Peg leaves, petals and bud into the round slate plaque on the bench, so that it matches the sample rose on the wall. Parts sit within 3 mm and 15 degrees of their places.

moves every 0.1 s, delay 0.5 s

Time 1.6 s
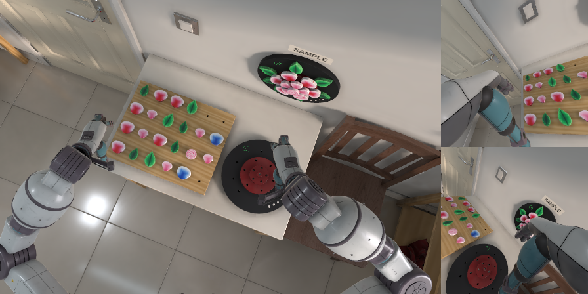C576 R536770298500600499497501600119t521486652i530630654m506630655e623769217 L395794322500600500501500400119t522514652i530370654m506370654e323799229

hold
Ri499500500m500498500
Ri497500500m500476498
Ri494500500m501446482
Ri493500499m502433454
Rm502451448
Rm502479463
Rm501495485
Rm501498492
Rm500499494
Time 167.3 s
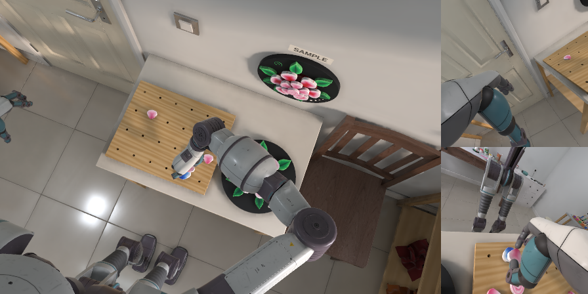C576 R465832306501600499413500451017t524531634i525583636m509554579e552745248 L316794341500600500464500407119t522514652i530370654m506370654e241676246

R562500488502548500500e508477435
R554502488502543500500e504480446
R549500491502538500500e500486456
R544503492501534500500e498494464
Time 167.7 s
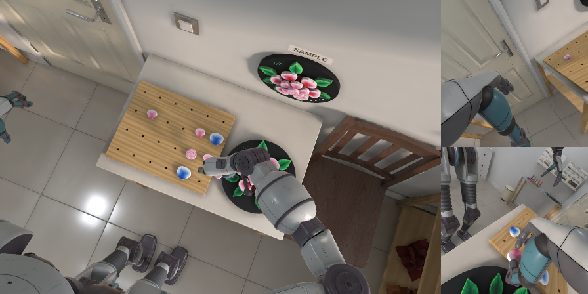C576 R492832301501600499403501523018t524531634i525583636m509555579e568738213 L316794341500600500464500407119t522514652i530370654m506370654e241676246

R539507492501530500500
R527509495501521499500
R514510498501511499500
R505508500
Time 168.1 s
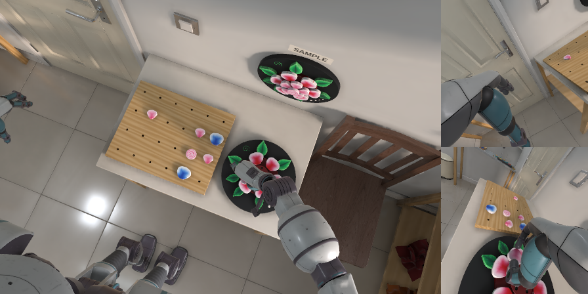C576 R514832297500600499433501574018t524531634i525583636m509555579e572729186 L316794341500600500464500407119t522514652i530370654m506370654e241676246

R502504500500501499500
hold
hold
hold
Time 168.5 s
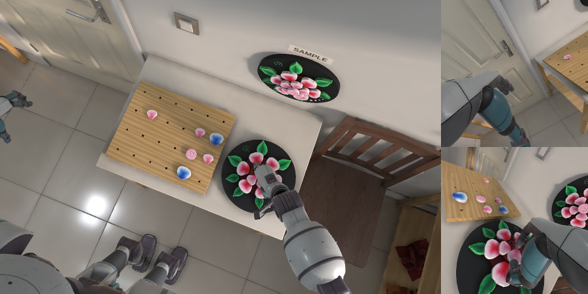C576 R530834294499600499470500595018t524531634i525583636m509555579e571727175 L316794341500600500464500407119t522514652i530370654m506370654e241676246

hold
R500501500
R499503500500501500500
R499505500499501500500
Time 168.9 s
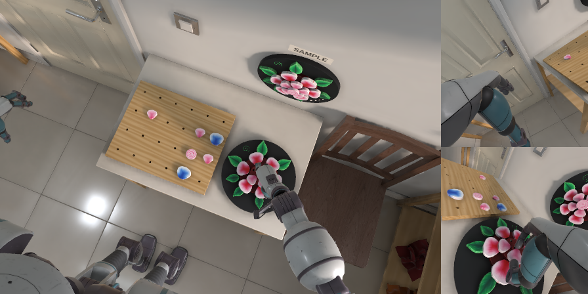C576 R532836294500600500474500597018t524531634i525583636m509555579e571728174 L316794341500600500464500407119t522514652i530370654m506370654e241676246

R500506500498501501500
R500505500
R500505500
R499505500
R499505500
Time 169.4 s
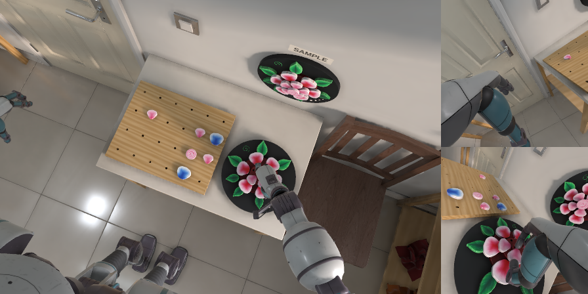C576 R531836294500600499474501597018t524531634i525583636m509555579e571728175 L316794341500600500464500407119t522514652i530370654m506370654e241676246

R500505500
hold
R500501500
hold
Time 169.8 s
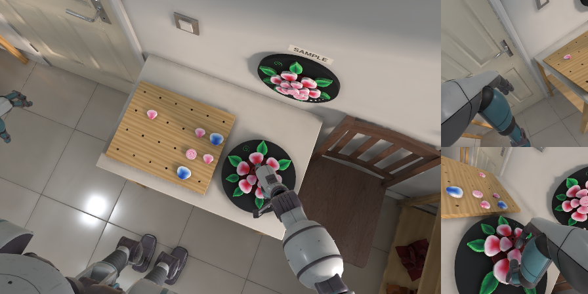C576 R532839294499600498475502597018t524531634i525583636m509555579e571729176 L316794341500600500464500407119t522514652i530370654m506370654e241676246

hold
Rt500505498i501495498
Rt500501500i500499500
Rt500499500i500501500
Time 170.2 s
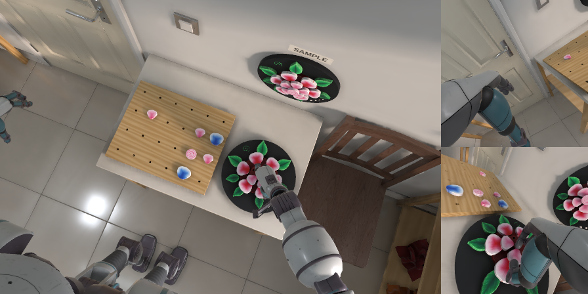C576 R531840294499600498475502597018t524531634i526583636m509555579e571730176 L316794341500600500464500407119t522514652i530370654m506370654e241676246

hold
Rt500498500i500502500
Rt500498500i500502500
Rt500497500i499504500
Rt500498500i499504500
Ri499504500
R500500500
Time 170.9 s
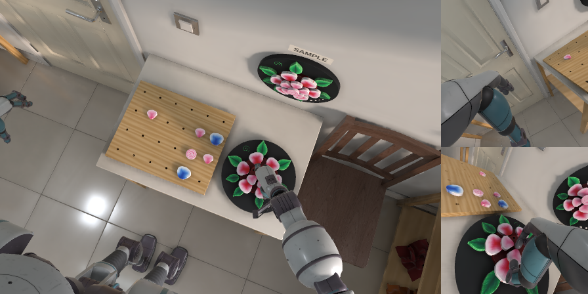C576 R531840294499600498475502597018t524530634i526583635m509555579e571730176 L316794341500600500464500407119t522514652i530370654m506370654e241676246

R498498501500501500500
R494493503500502500500
R484489508500504500500m500499504
R466491516500508500500t500501499i500499500m500499508
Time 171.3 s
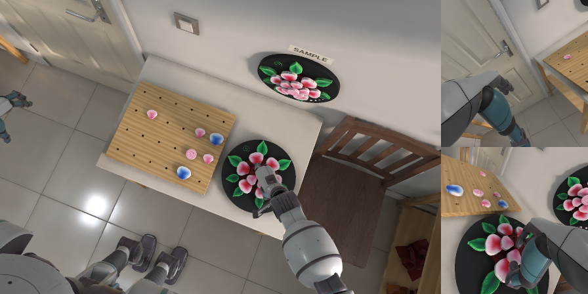C576 R531840294499600498475502597023t524527634i525587635m509555579e571730176 L316794341500600500464500407119t522514652i530370654m506370654e241676246

R450495523500512500500m500499510
R441498528501515500500m500500508e493535538
R437499531501516499500m500500506e490541545
R436500532501516499500e484547551
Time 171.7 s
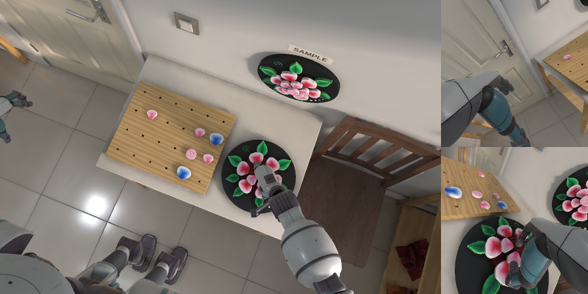C576 R530839295499600498476502597024t524527634i525589635m509555579e571730176 L316794341500600500464500407119t522514652i530370654m506370654e241676246

R439503529501515499500m500500502e479548552
R447505525501513499500e477543547
R459508519501510499500e478536538
R475511511501506499500e484524523
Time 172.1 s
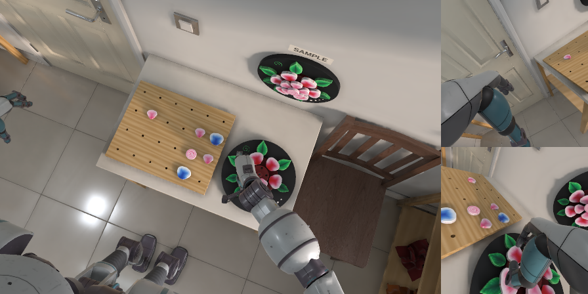C576 R508836305499600498496502600023t524528633i525588635m509554590e569739186 L316794341500600500464500407119t522514652i530370654m506370654e241676246

R488511505501503499500m500500501
R497507501
R499503499500500500500
hold
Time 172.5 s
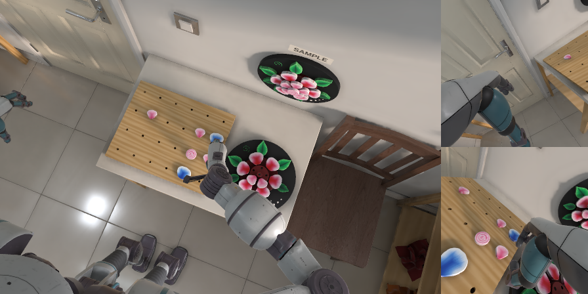C576 R486837315499600499514501599022t524528633i525588635m509554592e561758207 L316794342500600500464500407119t522514652i530370654m506370654e241676246

hold
R499505501
R498510501
R499512500499500501500
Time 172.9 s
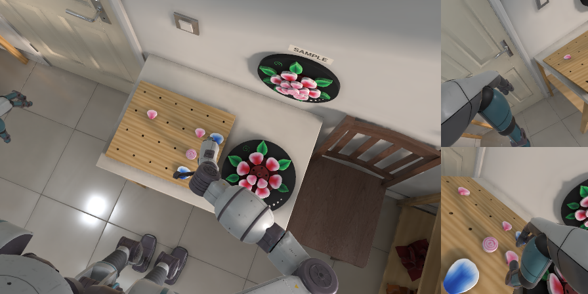C576 R480841318500600500521500598022t524528633i525588635m509554593e557766213 L316794341500600500464500407119t522514652i530370654m506370654e241676246

R500510500
R500507500
R499504500
hold
hold
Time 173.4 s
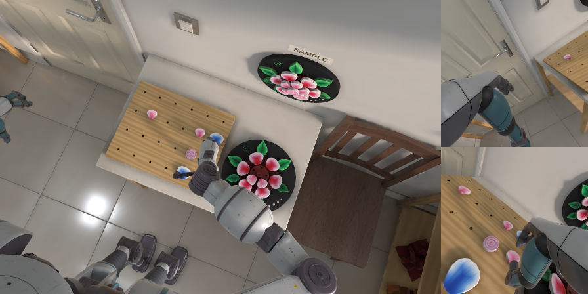C576 R479843319500600500520500598022t524528633i525588635m509554593e556767214 L315794341500600500464500407119t522514652i530370654m506370654e241676246

hold
Rt500503500i500496500
Rt500505500i500495500
Ri500495500
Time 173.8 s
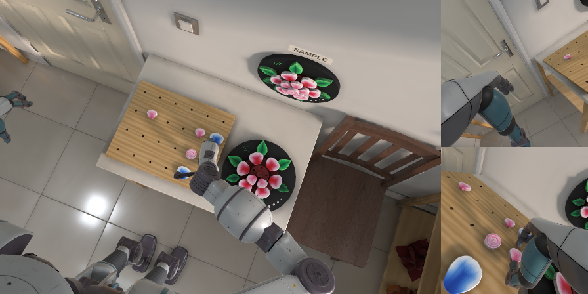C576 R479847319499600499520501598022t524528633i525588635m509554593e555768214 L316794341500600500464500407119t522514652i530370654m506370654e241676246

Ri500495500
Rt500498500i500499500
Rt501501499i501497498m500500499
Rt501504498i501495497m500500496
Rt501506498i501494497
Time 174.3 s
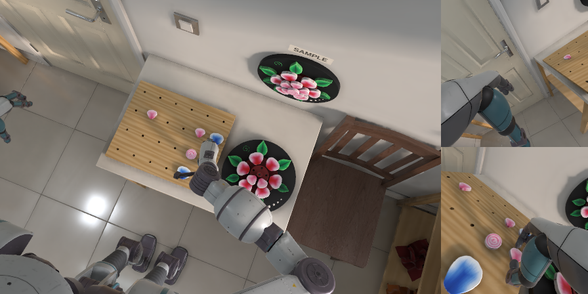C576 R479847319499600499520501598018t524531633i525584635m509554593e555768214 L316794341500600500464500407119t522514652i530370654m506370654e241676246

R500498500m500500496
R500495500t500506498i501492498m500500496
R500490500m500500496
R500485500m500500496
R505480498500497499500
R514475496500491499500m500500496e516474490
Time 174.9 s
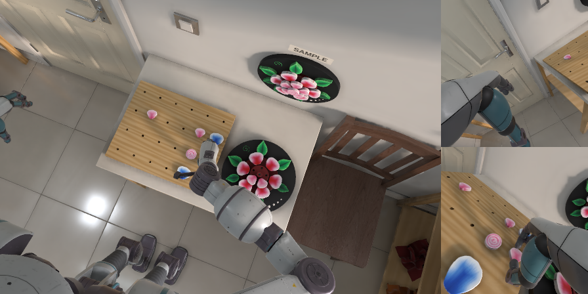C576 R479847319499600499520501598017t524531633i526583635m509554591e555768214 L316794341500600500464500407119t522514652i530370654m506370654e241676246

R525477493500482500500e522461480
R535485490499474500500m500500496e524455471
R542490488499470500500e522453469
R541493489500472501500m500501498e518457474
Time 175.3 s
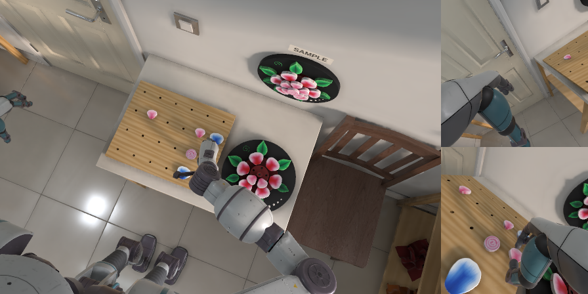C576 R479842319499600499520501598017t525531634i525583636m509554585e556767214 L316794341500600500464500407119t522514652i530370654m506370654e241676246

R535496492500477501500
R529500493500479501500
R527500494500480501500
R528500494500481501500e505477497
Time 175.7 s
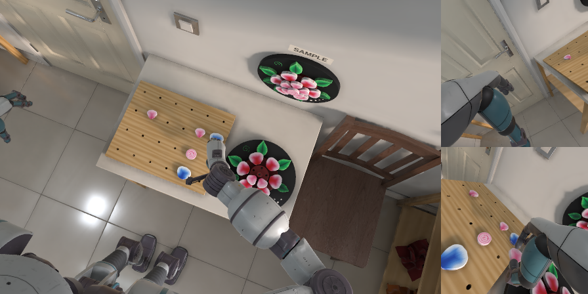C576 R488834316501600499496501600017t525531634i525583636m509554581e564753206 L315794342500600500464500407119t522514652i530370654m506370654e241676246

R529502493499481500500
R529503493499481500500
R528505493499481500500
R524506495500483500500
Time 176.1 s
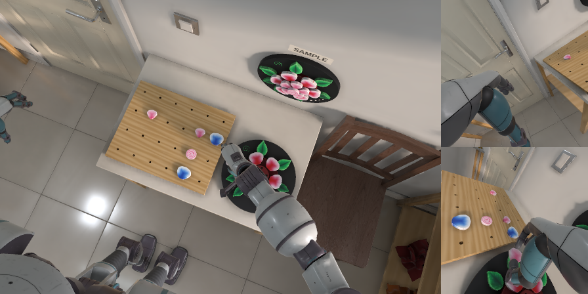C576 R503832312501600500460501592017t525531634i525583636m509555579e570738198 L316794341500600500464500407119t522514652i530370654m506370654e241676246

R515509497500489501500
R507509498499494501500
R503505499
hold
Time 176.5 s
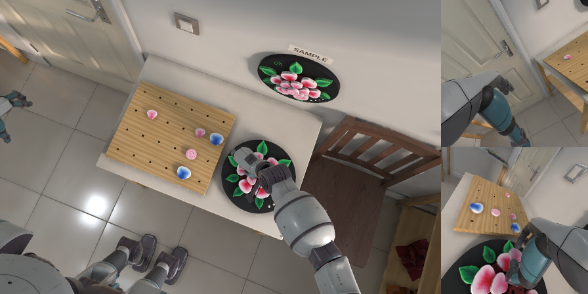C576 R515833309501600500436501577018t525531634i525583636m509555579e571731196 L316794341500600500464500407119t522514652i530370654m506370654e241676246

hold
hold
R500501500
R499504501499498500500
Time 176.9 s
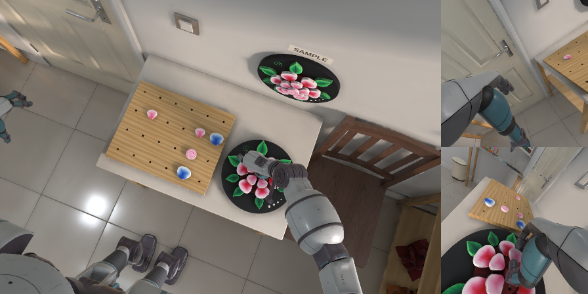C576 R522836307500600501423500564018t525531634i525583636m509555579e571733196 L316794341500600500464500407119t522514652i530370654m506370654e241676246

R499505501498497500500
R500504501498498500500
R501504500499499500500
R500505500
R500505500t499506497m500501500
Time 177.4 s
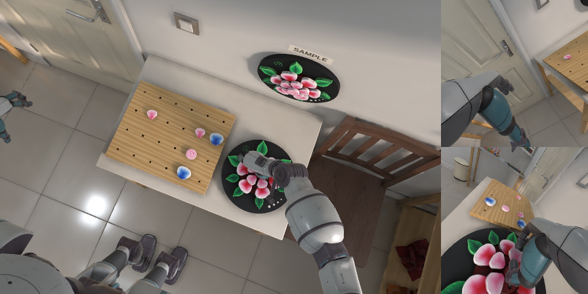C576 R522836307500600500423500563018t525531634i525583636m509555579e571733196 L316794341500600500464500407119t522514652i530370654m506370654e241676246

R500505500
R500504500
hold
hold
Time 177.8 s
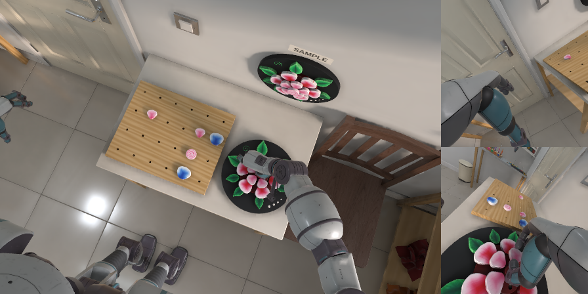C576 R522838308500600498421501561018t525531634i525583636m509555579e571734199 L316794342500600500464500407119t522514652i530370654m506370654e241676246

hold
Rt499505498i501494497
Rt500502499i501498499
Rt500499500i500501500
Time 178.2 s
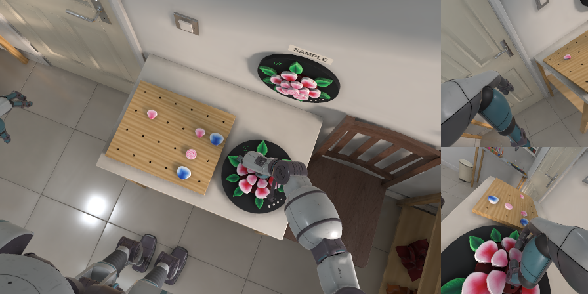C576 R522840308500600498421501561018t524531634i525583636m509556579e570735199 L316794341500600500464500407119t522514652i530370654m506370654e241676246

hold
Rt500498500i499501500
Rt500497500i499504500m500499505
Rm500498509
